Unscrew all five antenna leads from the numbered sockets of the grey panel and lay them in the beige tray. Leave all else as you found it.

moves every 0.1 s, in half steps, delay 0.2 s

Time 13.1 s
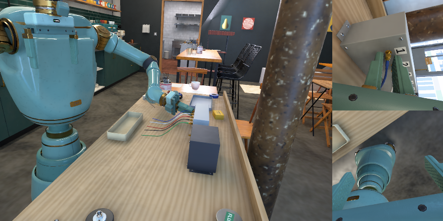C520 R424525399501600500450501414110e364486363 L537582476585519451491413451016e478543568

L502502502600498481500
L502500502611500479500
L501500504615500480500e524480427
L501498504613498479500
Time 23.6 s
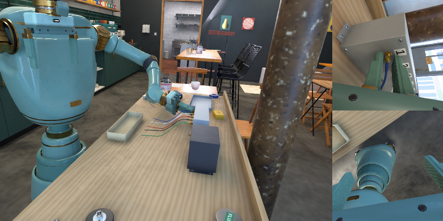C520 R424525399501600500450501414110e364486363 L537582476585518450491412453016e479543568

L500500500577500484500e525468469
L500502502600500481500
L500500502611498479500
L500500502613498479500e524482425
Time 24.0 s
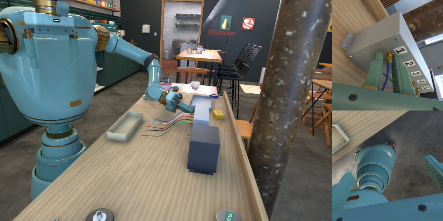C520 R424525399501600500450501414110e364486363 L537583477587528459487433427016e481539565

L500500502615498480500
L499498504613500479500
L499496504613500479500
L499496504609498478500e497508418
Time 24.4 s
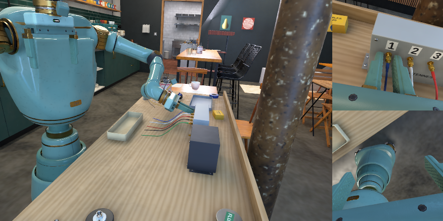C520 R424525399501600500450501414110e364486363 L537583477592538488483510402016e486535550

L498496502588498482500
L498496500564498487495
L498498502534500493500
L498498500511500498497
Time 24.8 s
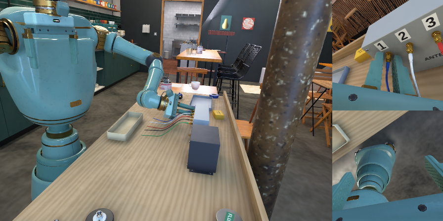C520 R424525399501600500450501414110e364486363 L537582478596524513489578438016e486537534

hold
L500498500496500501497
L500500500477500503500
L500500500451500508500
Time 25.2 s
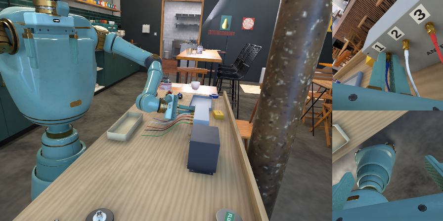C520 R424525399501600500450501414110e364486363 L537582478597520517491587451008e486537532

L500502500421500514500
L500502500400500519500e506486569
L500502498391498522500
L500502498389498521500
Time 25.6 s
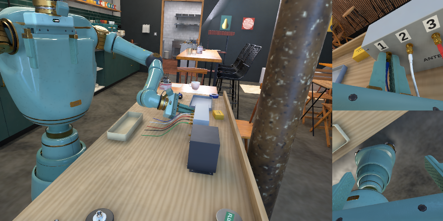C520 R423525399501600500450501414110e364486363 L537583478595529508487564424008e487536538

L500500498387498523500
L500500498387498523500e482510574
L500498498387498523500
L500498498391498522500
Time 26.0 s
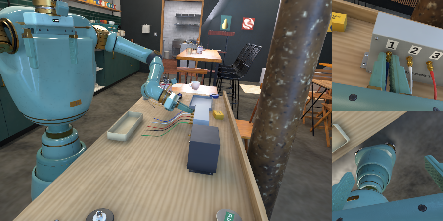C520 R423525400501600500450501414110e364486363 L537583477590538478482486403008e485536556

L500498498412498518500
L502498498437498515508e484522515
L502498498467498509500
L500502502493498503500
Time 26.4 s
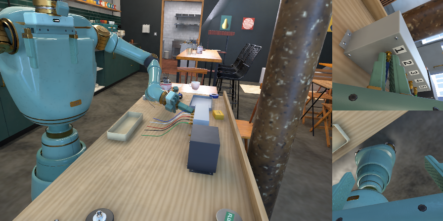C520 R423525400501600500450501414110e364486363 L537582477585522453488420441008e480541567

L498500502521498496500
L498500502547498490500
L500502502577500484500
L500502502600500481500e529466453
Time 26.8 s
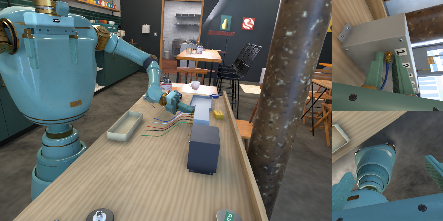C520 R424525399501600500450501414110e364486363 L537582476585520452491415448016e479542567

L502500502613500479500
L500500502615498480500
L499500504613498479500
L499498504613498479500e510498414
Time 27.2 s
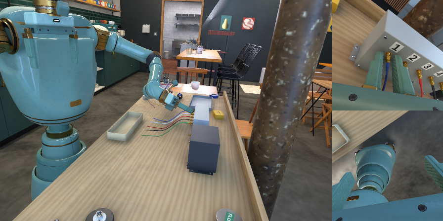C520 R424525399501600500450501414110e364485363 L537583477589536472483469406016e485536559

L499498504611498479500
L500496502609500478500
L498496502590500482500
L498496502564498487500
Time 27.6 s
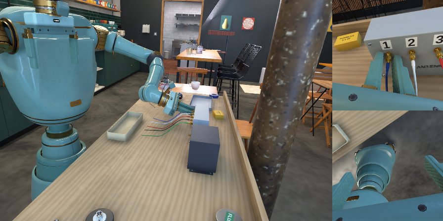C520 R424525399501600500450501414110e364485363 L537583478594533503485551415016e487535542

L498498502534498493500
hold
hold
L500500500500500500495
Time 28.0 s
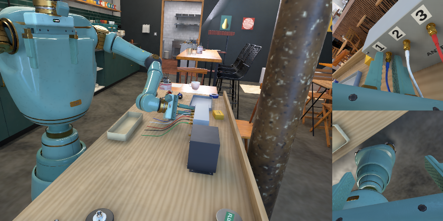C520 R424525399501600500450501414110e364485363 L537582478597519517491586450016e485538532

hold
L500498500500500500497
hold
L500498500498500500497
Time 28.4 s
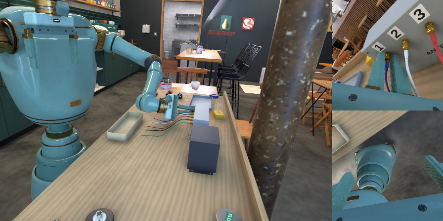C520 R424525399501600500450501414110e364485363 L537583478597519517491587451011e485538532

hold
L500500500496500499500
L500500500477500503500e506490511
L500500500451500510500
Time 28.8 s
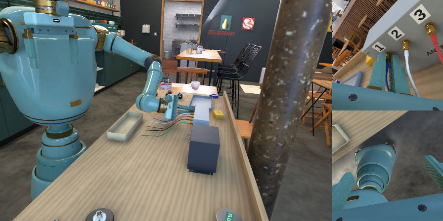C520 R424525399501600500450501414110e364485363 L537583478597519517492587451008e485538532

L500500500423500516500
L500502498400500519500
L500502498389500519500
L500500498387498521500e495494581
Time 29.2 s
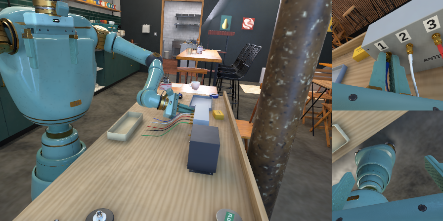C520 R423525399501600500450501414110e364486363 L537583477595532505486556419008e487536542

L500500498389498521500
L500500498389498523500
L500498498387498523500
L500498498393498522500e473528549
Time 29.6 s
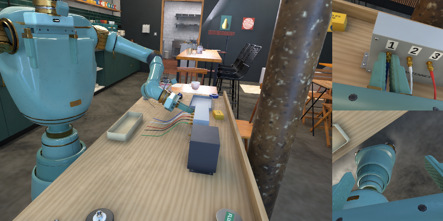C520 R423525400501600500450501414110e364486363 L537583477590537478482486403008e486535555

L500498498412498518500
L502498498438498513508
L502498498467498509500
L502498500489498504500
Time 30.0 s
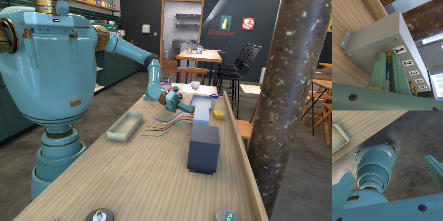C520 R423525400501600500450501414110e364485363 L537582477585522453489420441008e480541567

hold
L498500502504498499500
L498502502524500495500
L500502500549500490500
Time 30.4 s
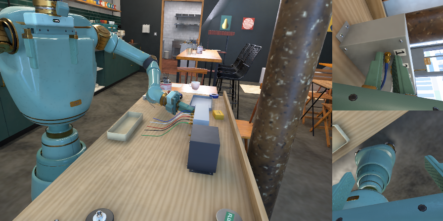C520 R424525399501600500450501414110e364485363 L537582476585518451492412454016e479543568

L502500502577500486500e527468471
L500500502598500482500
L500500502611500479500
L500500502615498478500e523482423
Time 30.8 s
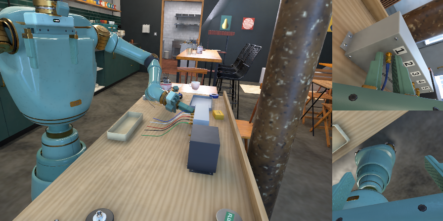C520 R424525399501600500450501414110e364486363 L537583477587530461486440421016e483537563

L499500504615498478500
L499498504613498479500
L499498504613498479500e504504413
L500496502609500478500
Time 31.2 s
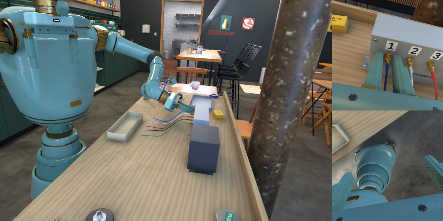C520 R424525399501600500450501414110e364485363 L537583477592537488483511402016e486535550

L500494500590500482500
L498496502564498487495
L498498502534498493500
L498500500511500498497
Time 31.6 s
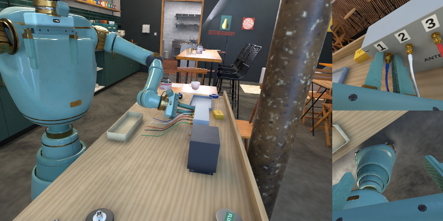C520 R424525399501600500450501414110e364486363 L537582478596522514490581443016e486537533

hold
L500498502496500501497
L500500502477500503500
L500500500451500508500
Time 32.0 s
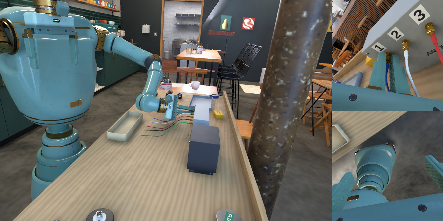C520 R424525399501600500450501414110e364486363 L537582478597519517491587451008e486538532

L500502500421500516500e508486551
L500502500398500519500
L500502500389498521500
L500502498389498523500
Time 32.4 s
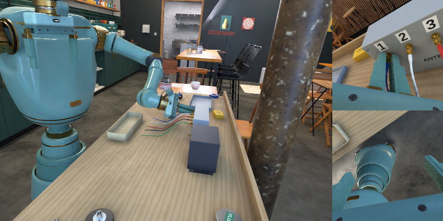C520 R423525399501600500450501414110e364486363 L537583477595529508487565425008e487536538

L500500498389498523500e489502578
L500500498387498523500
L500500498387498523500
L500498498391498522500e473530551
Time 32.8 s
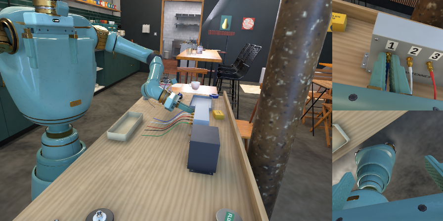C520 R423525400501600500450501414110e364486363 L537583477590538478482486403008e486535556

L500498498412498520500
L500498498435498515508
L500498498465498509500
L500500500489498504500
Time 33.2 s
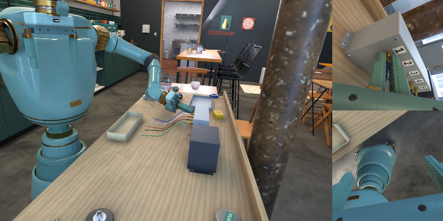C520 R423525400501600500450501414110e364486363 L537582477586522453488420441008e480541567

hold
L500500502504500499500
L500500502524500495500
L500500502549500490500
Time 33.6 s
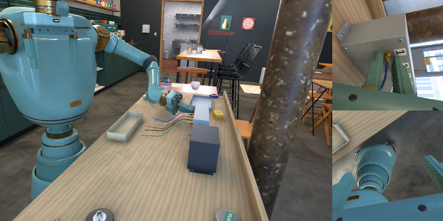C520 R424525399501600500450501414110e364486363 L537582476585518451492412454016e479543568

L500500500577498486500e525468469
L500502502598498480500
L500502502611500479500
L499502504615500480500e524480425
